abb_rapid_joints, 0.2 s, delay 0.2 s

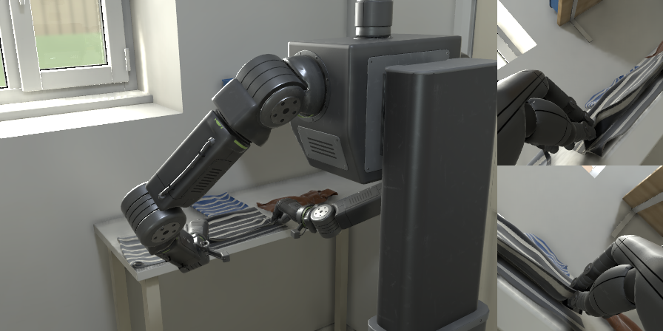R joints 19 29 -67 80 107 47 -61, 536 -113 821, 71 8 -70, 69 7 72, 0, tips 10 36 104, 17 40 105, 1 40 107, -10 38 102, -23 40 92. L joints 31 38 -80 75 -104 -33 158, 533 120 821, 61 -38 -69, -59 37 -72, 0, tips 14 -37 105, 18 -42 106, 7 -40 107, -11 -38 102, -23 -39 92. Torso joints 825. Base. Camera -655 707 1420, 82 -50 -29, -53 -85 -3
T_ROB_R: MoveAbsJ [19.4,28.7,-67.1,79.6,107.4,47.4,-61.1], vmax, fine, tool0;
T_ROB_R: g_MoveTo 0.0;
T_ROB_R: Set_thumb [9.8,36.3,104.3];
T_ROB_R: Set_index [17.3,40.2,104.8];
T_ROB_R: Set_middle [1.4,40.4,106.9];
T_ROB_R: Set_ring [-10.0,38.1,102.4];
T_ROB_R: Set_little [-22.7,39.6,91.8];
T_ROB_L: MoveAbsJ [30.8,38.5,-80.3,74.7,-104.3,-33.1,158.1], vmax, fine, tool0;
T_ROB_L: g_MoveTo 0.0;
T_ROB_L: Set_thumb [13.7,-36.6,105.1];
T_ROB_L: Set_index [18.3,-42.3,105.5];
T_ROB_L: Set_middle [6.6,-39.9,106.6];
T_ROB_L: Set_ring [-11.0,-38.1,102.5];
T_ROB_L: Set_little [-23.3,-39.5,92.1];
Set_torso [824.9];
Set_base [0.0,0.0,0.0];

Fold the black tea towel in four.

T_ROB_R: MoveAbsJ [19.5,28.5,-67.1,79.0,107.1,47.3,-60.5], vmax, fine, tool0;
T_ROB_R: Set_thumb [15.4,58.5,93.9];
T_ROB_R: Set_index [15.5,26.7,98.9];
T_ROB_R: Set_middle [3.8,31.6,101.9];
T_ROB_R: Set_ring [-10.0,38.2,102.5];
T_ROB_R: Set_little [-22.7,40.3,91.8];
T_ROB_L: MoveAbsJ [30.9,38.2,-80.5,74.1,-104.6,-33.2,158.6], vmax, fine, tool0;
T_ROB_L: Set_thumb [15.4,-59.7,94.8];
T_ROB_L: Set_index [16.1,-28.3,99.6];
T_ROB_L: Set_middle [3.8,-32.7,101.8];
T_ROB_L: Set_ring [-10.9,-38.9,102.3];
T_ROB_L: Set_little [-23.3,-39.4,92.1];
Set_base [-0.2,0.0,0.0];
